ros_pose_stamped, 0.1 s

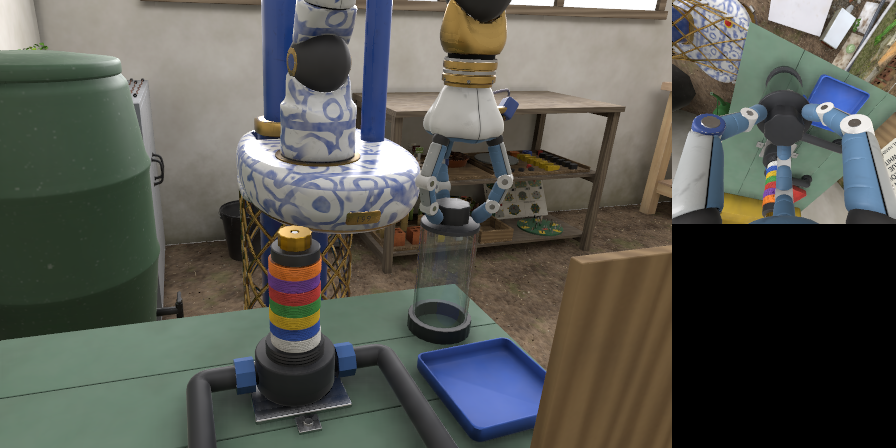R 438 80 174, 0 0 -100, 100 -10 0, 46, tips 0 -30 146, 27 16 147, -27 16 146. Base. Camera 978 -230 386, -89 26 -37, 27 96 3
pose: {position: {x: 0.4377, y: 0.0801, z: 0.1739}, orientation: {x: 0.741, y: 0.671, z: -0.001, w: 0.002}}
gripper: {position: 0.0461}
thumb: {thumb_x: 0.0000, thumb_y: -0.0301, thumb_z: 0.1463}
index: {index_x: 0.0271, index_y: 0.0158, index_z: 0.1467}
middle: {middle_x: -0.0274, middle_y: 0.0160, middle_z: 0.1463}
base: {forward: 0.0000, left: 0.0000, turn_left: 0.000}

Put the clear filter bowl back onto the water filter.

pose: {position: {x: 0.4376, y: 0.0800, z: 0.1740}, orientation: {x: 0.741, y: 0.671, z: -0.001, w: 0.002}}
gripper: {position: 0.0251}
thumb: {thumb_x: 0.0000, thumb_y: -0.0291, thumb_z: 0.1463}
index: {index_x: 0.0241, index_y: 0.0138, index_z: 0.1467}
middle: {middle_x: -0.0234, middle_y: 0.0140, middle_z: 0.1463}
